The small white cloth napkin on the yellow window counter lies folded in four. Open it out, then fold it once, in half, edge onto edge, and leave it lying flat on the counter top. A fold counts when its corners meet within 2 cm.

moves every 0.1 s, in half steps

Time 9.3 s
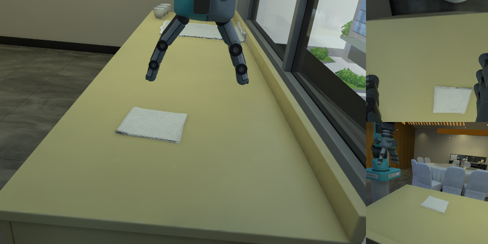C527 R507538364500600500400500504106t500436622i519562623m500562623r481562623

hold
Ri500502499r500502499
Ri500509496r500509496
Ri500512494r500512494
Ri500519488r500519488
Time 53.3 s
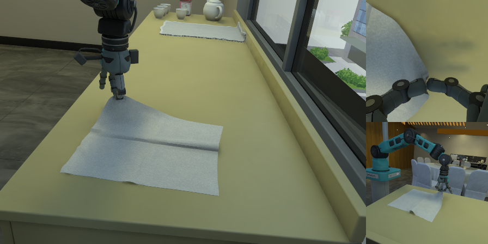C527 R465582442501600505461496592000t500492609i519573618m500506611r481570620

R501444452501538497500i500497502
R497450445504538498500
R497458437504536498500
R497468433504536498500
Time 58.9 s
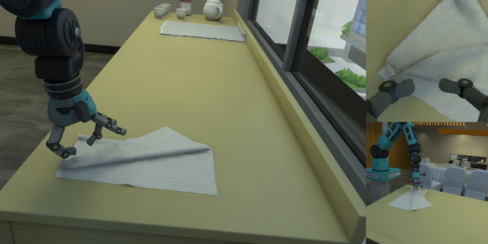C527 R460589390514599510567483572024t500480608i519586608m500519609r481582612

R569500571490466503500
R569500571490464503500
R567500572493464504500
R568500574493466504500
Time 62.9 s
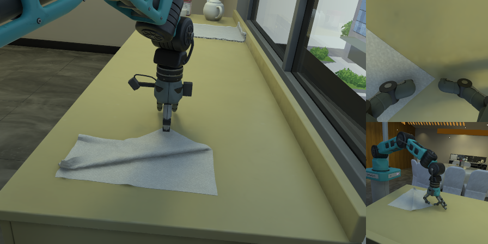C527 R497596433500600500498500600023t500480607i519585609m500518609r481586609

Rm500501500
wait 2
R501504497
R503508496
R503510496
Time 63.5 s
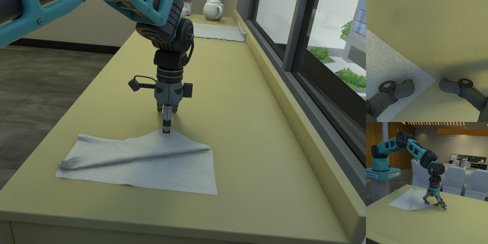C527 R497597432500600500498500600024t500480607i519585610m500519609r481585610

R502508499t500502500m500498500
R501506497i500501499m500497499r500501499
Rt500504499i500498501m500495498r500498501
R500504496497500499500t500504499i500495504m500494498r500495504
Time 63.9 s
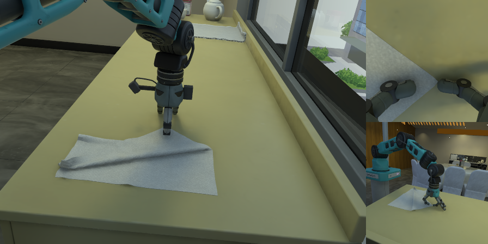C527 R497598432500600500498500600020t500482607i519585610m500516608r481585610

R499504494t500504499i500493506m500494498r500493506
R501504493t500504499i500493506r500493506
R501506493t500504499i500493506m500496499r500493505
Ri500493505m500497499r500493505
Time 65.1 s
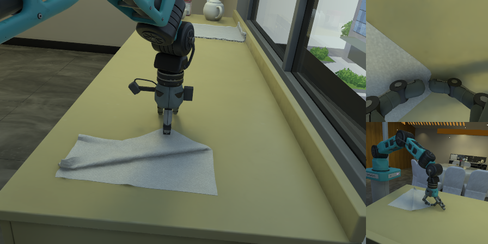C527 R497598430500600502499498600002t500491607i519584610m500508609r481587608

Rt500503501m500495500
R501500497502500499500t500503501m500495500
R500500496t500504500m500495500
Rt500504500m500494499
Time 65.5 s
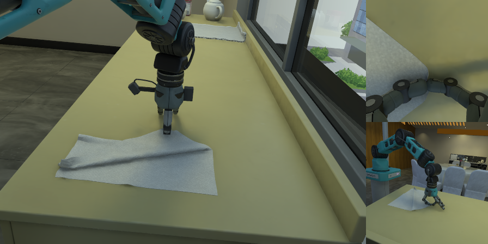C527 R497598430500600503498497600000t500493608i519584611m500505610r481587608

Rt500503500m500496499
R499502498t500502498i500502498m500494496r500499501
R499496498t500504497i500499500m500491494r500497503
R499488498t500505496i500496503m500489493r500494505
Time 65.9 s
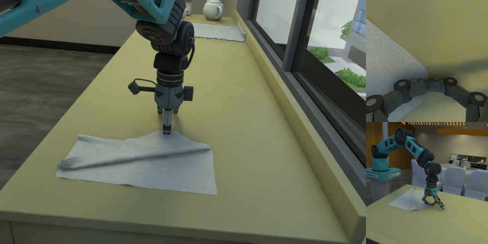C527 R497597429500600503498497600000t500493608i519583612m500505611r481586609

R501478497i500495504m500490493r500494505
R502474495i500496503r500494505
R502482495r500495504
Ri500498501r500495504
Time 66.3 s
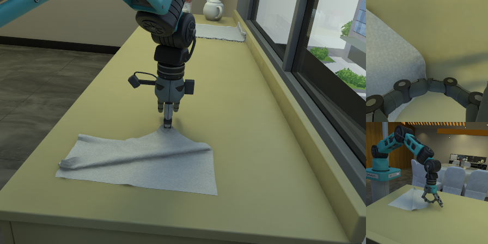C527 R497593428500600503498497600000t500494608i519576617m500505611r481579615

hold
hold
R504480491501492502500r500498501
R508460482504484503500
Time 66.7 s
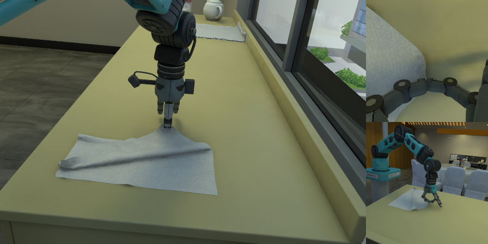C527 R497592428500600503496497600000t500494608i519571620m500505611r481575617

R515444469505480504500
R519442460504480503500r500497502
R520444450504480503500r500496502
R524452444504482503500r500497502
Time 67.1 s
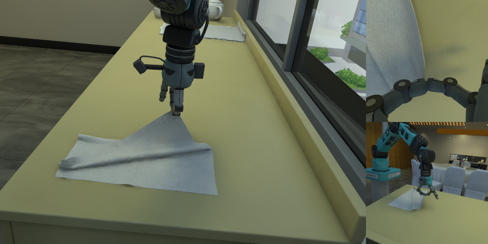C527 R501580419497600507481493598000t500494608i519571620m500505611r481572619

R527462437504482503500
R529472432504480503500r500498501
R531482428504480503500r500499500
R533492427504482503500
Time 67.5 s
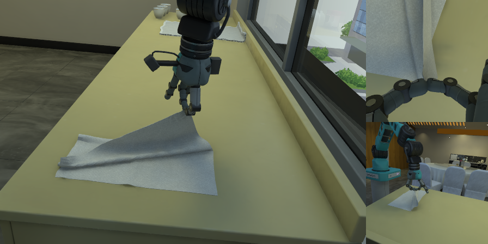C527 R507573405494599509468489594000t500494608i519571620m500505611r481569621

R531504428504482503500r500499500
R531514428504480503500r500498501
R530524431505480502500r500497501
R528534434505482502500r500497501
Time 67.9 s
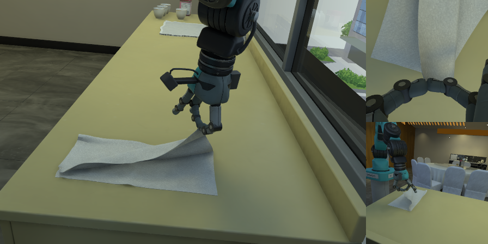C527 R514576390491599512455485588000t500494608i519571620m500505611r481568621

R524542441505482502500r500497501
R522548449505482502500
R519546460505480502500
R513540470504482500500
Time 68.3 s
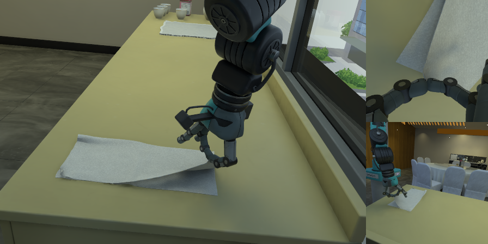C527 R519585379488598515443481580000t500494608i519571620m500505611r481565622

R509532479504486500500
R506522485503490501500
R504512491502494499500
hold
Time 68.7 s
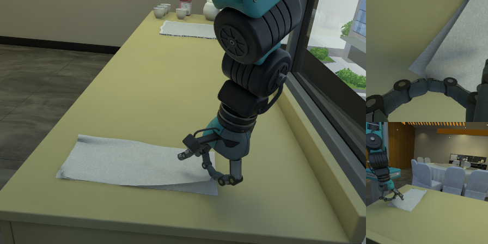C527 R520590375487598516437479575000t500494608i519571620m500505611r481565622

R500500500500500500500
hold
hold
R502504499t500509494i500505497m500484489r500503499
R502510495t500513490m500478482
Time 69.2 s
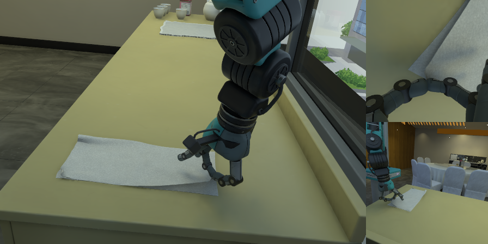C527 R520591375487598516437479575000t500494608i519571620m500505611r481566622

R502514492t500514489m500477480r500501500
R504514491i500502499
R505514493r500498501
R503512494
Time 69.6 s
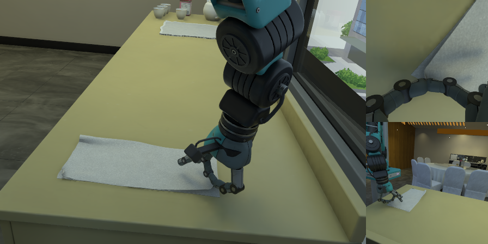C527 R521594374487598516437479575000t500494608i519575618m500504610r481567621

R503508496t500511491i500501499m500481484r500501499
Rt500501496i500505496m500494493r500510494
Rt500490499i500506496m500510498r500512493
Rt500487500i500508494m500515499r500515490
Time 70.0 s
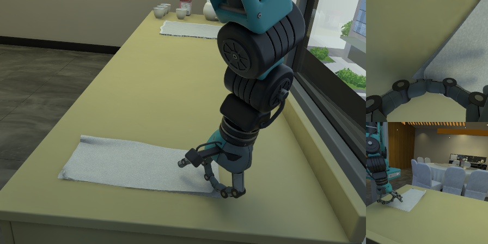C527 R521595373487598516437479575000t500492607i519578615m500504608r481574618

Rt500487501i500508493m500516501r500513491
Rt500492500m500509501r500508494
Rt500496500r500504496
hold
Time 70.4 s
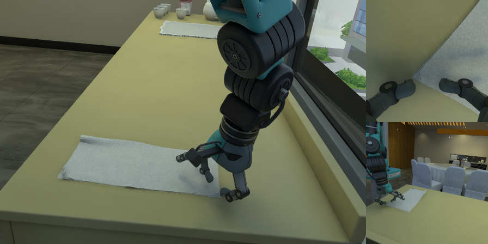C527 R521595373487598516437479575024t500480607i519585609m500519609r481585609

Rr500501499
hold
R500494500
R500484500
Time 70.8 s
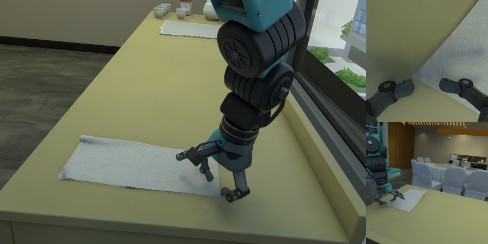C527 R521594373487598516437479575025t500479608i519586608m500519609r481586608

R497476504
R491472509
R491478509
R496488505
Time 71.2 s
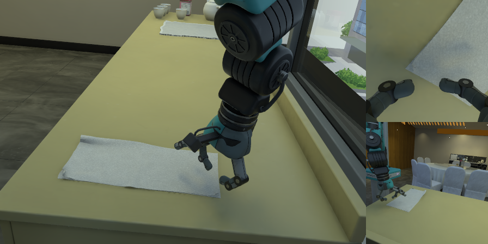C527 R520589374487598516437479575025t500479608i519586608m500519609r481586608

hold
hold
R496498502500502500500
R483484502496514500500
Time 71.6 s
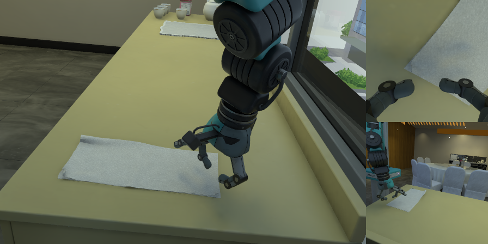C527 R519588375487598516439480576025t500479608i519586608m500519609r481586608

R463470504491528500500
R439468506490534499500
R420474508490536499500
R407482510488536500500
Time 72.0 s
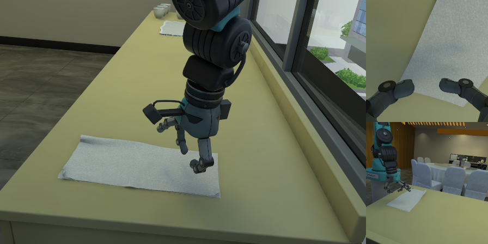C527 R505582376491599511460486590025t500479608i519586608m500519609r481586608

R403490510491536500500
R400496509490536499500
R402498508492536498500
R402500508492536498500
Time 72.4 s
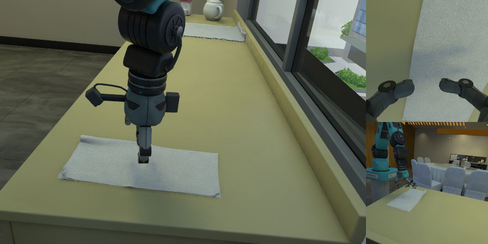C527 R484581378495600507485493599025t500479608i519586608m500519609r481586608

R402502508492538498500
R403502510492536498500
R406502508494536497500
R417502507494534497500
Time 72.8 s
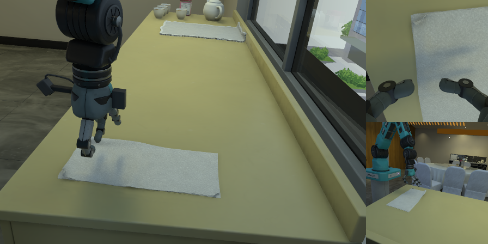C527 R464582379499600502512498599025t500479608i519586608m500519609r481586608

R430500506494528497500
R447500507496518497500
R461500503
R478502501
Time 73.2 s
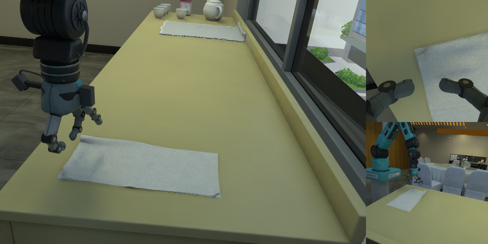C527 R453582380500600500523500597025t500479608i519586608m500519609r481586608

hold
R500500500
hold
R503500501500498500500t500499500m500502500
R505500502500484500500t500495500m500505500
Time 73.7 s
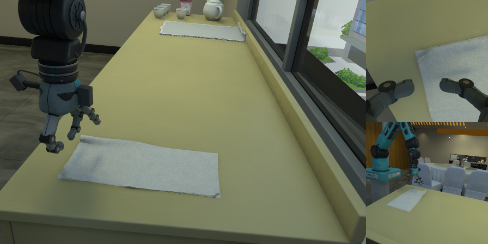C527 R453582380500600500521500598026t500479608i519586608m500520609r481586608

R508502502500470500500t500492500m500508500
R508502502500464500500t500489501m500510500
R511502503501464502500t500488505m500512505
R511500503501464502500t500487508m500511508
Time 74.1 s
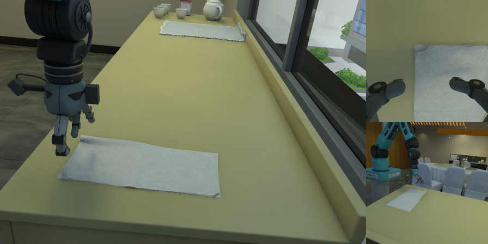C527 R455582381499600500495500600049t500468610i519586608m500532612r481586608

R511500503500464500500t500489510m500509510
R511502503498464501500t500489510m500511510
R514502504498464501500t500491507m500509507
R512502505500464500500m500505503
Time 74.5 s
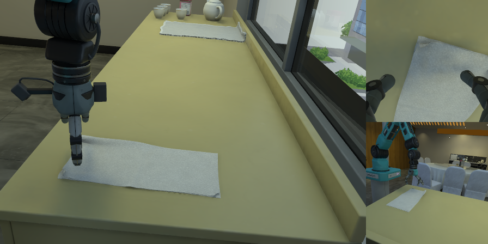C527 R458582382499600499468500595076t500455621i519586608m500545623r481586608

R511500503500464500500t500498501
R511502503500464500500
R512502505500464500500t500500499
R512502505500464500500
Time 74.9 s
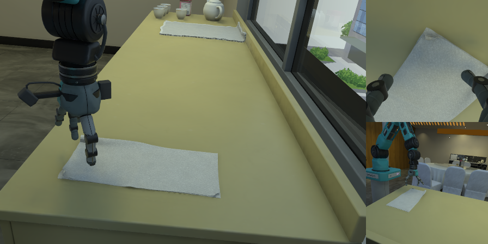C527 R460583383499600499444500583077t500453622i519586608m500545623r481586608

R511502503501464502500
R510502501501464502500
R511504503500464500500
R511504503500464500500
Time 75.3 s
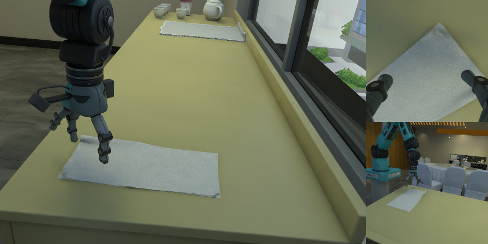C527 R463583383499600499423500564078t500453621i519586608m500545623r481586608

R511504503500464500500
R511506503500466500500
R508508502501466502500
R508508502501464502500
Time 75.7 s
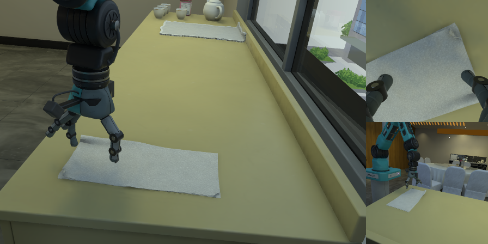C527 R465585384498600499409499542078t500453621i519586608m500545623r481586608

R505510502500464500500t500500501
R503512501500464500500
R503512501500464500500
R503510501501464502500
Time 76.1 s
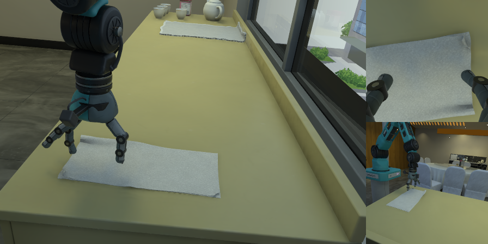C527 R465587384498600499401499516078t500453622i519586608m500545623r481586608

R501508502501464502500
R500508500500464500500
R500508500500464500500
R500508500501464502500
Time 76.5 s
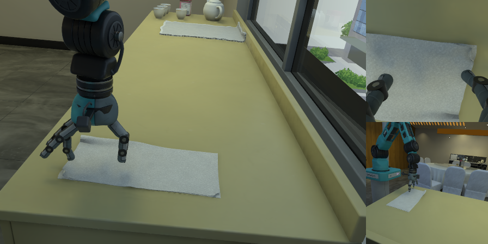C527 R466589384498600499401498489078t500453622i519586608m500545623r481586608

R500508500501464502500
R500508500500464500500
R500506500500466500500
R500504500501472502500
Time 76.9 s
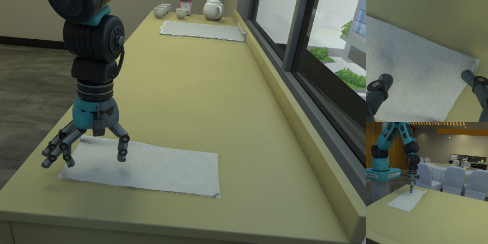C527 R466590384498600499407497464078t500453622i519586608m500545623r481586608

R500504500501480502500
R500504500500490500500
hold
R500500500
R500500500500500500500
hold
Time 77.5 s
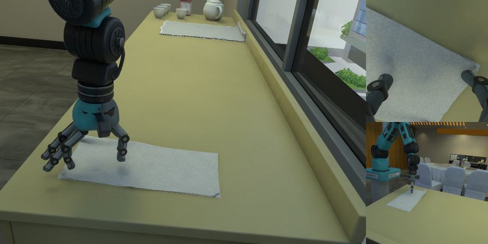C527 R466591384497600499409497458078t500453622i519586608m500545623r481586608

R500510500
R503518501
R503520501
R503516501
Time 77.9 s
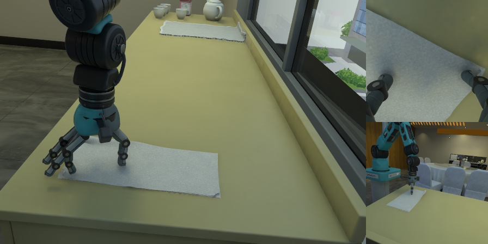C527 R466594384497600499409497458078t500453622i519586608m500545623r481586608

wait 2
Rt500499500
hold
Rt500498500m500502500
Rt500496500m500503500
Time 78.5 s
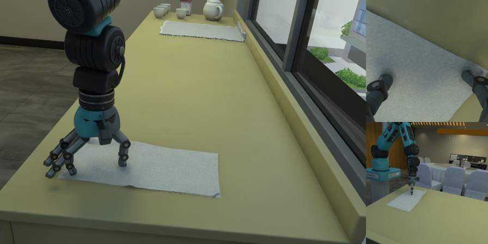C527 R466594384498600499409498458079t500453622i519586608m500546623r481586608

R499504498500500500500t500497500m500502500
R496504497t500493499m500504500
R494504497t500496500m500501500
R494504497t500493499m500505500
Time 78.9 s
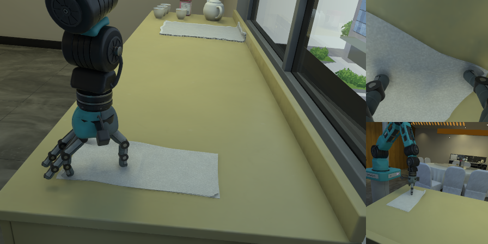C527 R465594384499600499409498458085t500448622i519586608m500548623r481586608

R494504497t500497500m500503500
R494504497t500495499m500507499
R494504497t500498500m500505500
R492504498t500495499m500509499
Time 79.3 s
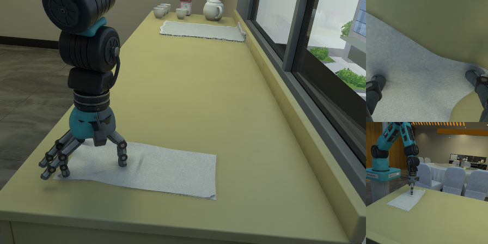C527 R464594383498600499409498458091t500445621i519586608m500550624r481586608

R491504496t500498500m500506499
R493504495t500495499m500509498
R493502495t500492499m500513498
R494502497t500490499m500516498
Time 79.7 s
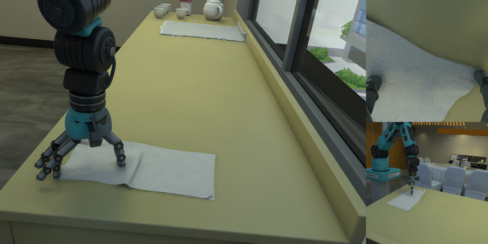C527 R463594383498600499409498458106t500439620i519586608m500562622r481586608

R496502497t500495500m500508499
R496494497t500500502m500499501
R495486498t500505503m500495502
R495476498t500504503m500496502
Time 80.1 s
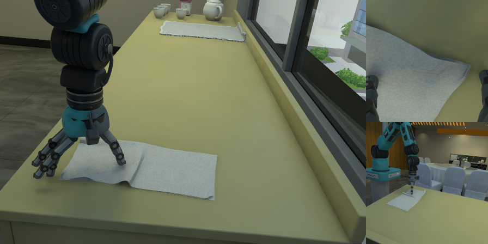C527 R462593382498600499409498458106t500437622i519586608m500565622r481586608

R496468497t500501501
R499460498t500499500
R500460500t500498499m500499500
R500474500
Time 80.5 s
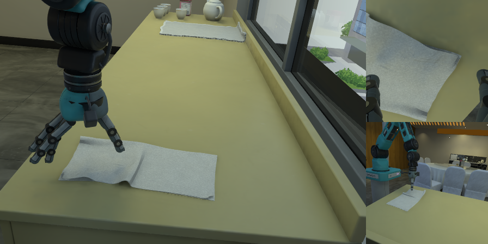C527 R461585382498600499409498458106t500436622i519586608m500563623r481586608

hold
hold
R500500500
R503500501500502500500t500502500m500498500
R519500501500514500500t500505500m500495500
